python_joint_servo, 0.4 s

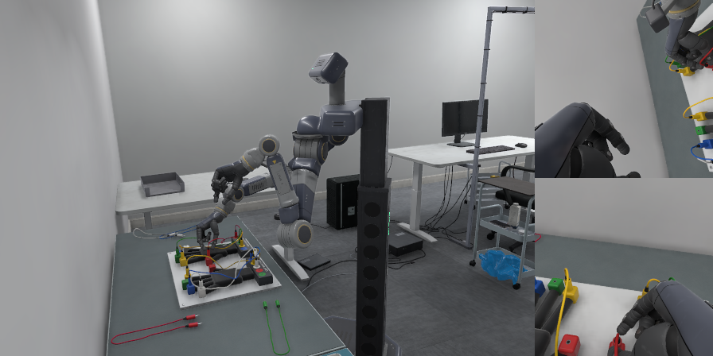R joints -30 55 -53 44 41 -39 45, 452 335 841, -26 45 -85, 87 50 0, 6, tips 15 32 124, 15 62 125, 6 44 74, -10 40 66, -22 39 59. L joints 84 39 -27 136 45 -111 -47, 321 448 1075, 20 61 -76, -95 31 0, 11, tips 15 -28 125, 15 -65 125, 6 -44 74, -10 -41 66, -21 -39 60. Torso joints 580. Base. Camera -264 1507 1451, 36 -90 -25, -93 -36 -4
right.servo_j([-0.528, 0.953, -0.924, 0.775, 0.716, -0.678, 0.780])
right.gripper.move(0.006)
right.move_thumb(0.015, 0.032, 0.124)
right.move_index(0.015, 0.062, 0.125)
right.move_middle(0.006, 0.044, 0.074)
right.move_ring(-0.010, 0.040, 0.066)
right.move_little(-0.022, 0.039, 0.059)
left.servo_j([1.470, 0.683, -0.466, 2.381, 0.788, -1.935, -0.815])
left.gripper.move(0.011)
left.move_thumb(0.015, -0.028, 0.125)
left.move_index(0.015, -0.065, 0.125)
left.move_middle(0.006, -0.044, 0.074)
left.move_ring(-0.010, -0.041, 0.066)
left.move_little(-0.021, -0.039, 0.060)
torso.move(0.580)
base.move(0.000, 0.000, 0.000)

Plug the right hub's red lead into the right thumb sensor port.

right.servo_j([-0.531, 0.953, -0.924, 0.774, 0.713, -0.677, 0.783])
right.move_thumb(0.016, 0.031, 0.124)
right.move_middle(0.007, 0.044, 0.074)
right.move_little(-0.021, 0.040, 0.059)
left.gripper.move(0.012)
left.move_ring(-0.010, -0.041, 0.065)
left.move_little(-0.021, -0.039, 0.059)
